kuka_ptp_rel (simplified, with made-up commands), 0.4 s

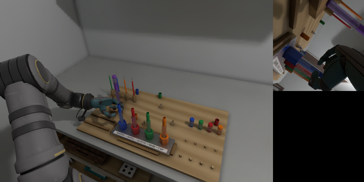R joints -54 44 -10 99 -60 93 62, 402 101 902, -27 -94 -21, 96 -28 2, 10, tips 14 24 91, 15 55 92, 5 37 58. Torso joints 492. Base. Camera 23 -215 1354, 69 42 -59, 46 -89 -9

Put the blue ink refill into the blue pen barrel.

PTP_REL {A1 0.87, A2 -9.68, A3 2.70, A4 -11.14, A5 6.87, A6 -3.08, A7 -0.51}
GRIP(9.5)
SET_middle({middle_x 0.0, middle_y -0.7, middle_z 1.6})
